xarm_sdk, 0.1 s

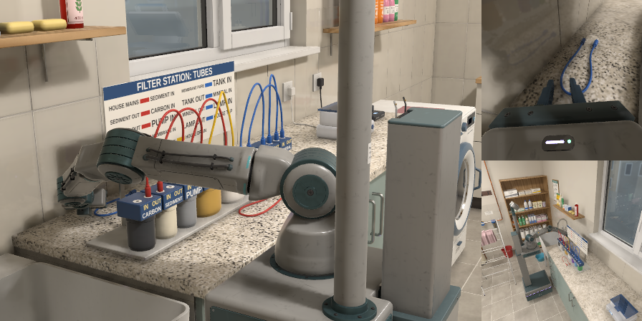R 817 -189 932, 44 -75 -49, -86 -52 2, 31. Base. Camera -432 1073 1523, 50 -83 -26, -86 -51 -2
arm.set_servo_cartesian([817.3, -188.8, 931.9, 177.8, -60.8, -56.9])
arm.set_gripper_position(237)
base.move(0.0, 0.0, 0.0)

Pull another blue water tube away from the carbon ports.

arm.set_servo_cartesian([820.6, -193.8, 921.2, 177.9, -60.8, -56.9])
base.move(0.1, 0.0, 0.0)
